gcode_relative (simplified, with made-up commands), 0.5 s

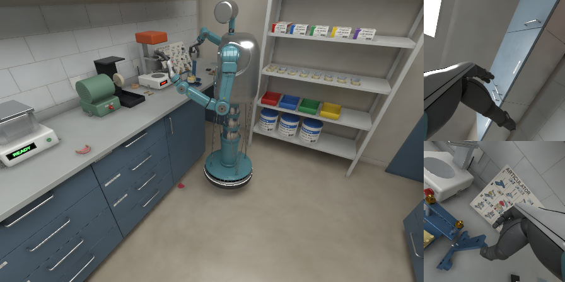R 367 -465 1119, 0 0 -100, 91 -41 0, 34, tips 15 13 124, 16 81 125, 6 44 74. L 498 217 1237, 97 -6 22, 23 9 -97, 96, tips 15 12 123, 21 -106 124, 4 -106 125. Base. Camera 53 1495 1580, 6 -81 -58, -100 -8 1

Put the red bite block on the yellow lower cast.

T1 G91 G1 X0.0 Y0.0 Z0.7 A0.0 B0.0 C0.0 S66.1
T1 M100 (thumb) -0.2 -18.5 0.7
T1 M100 (index) 5.1 19.1 0.2
T1 M100 (middle) -1.0 23.3 40.9
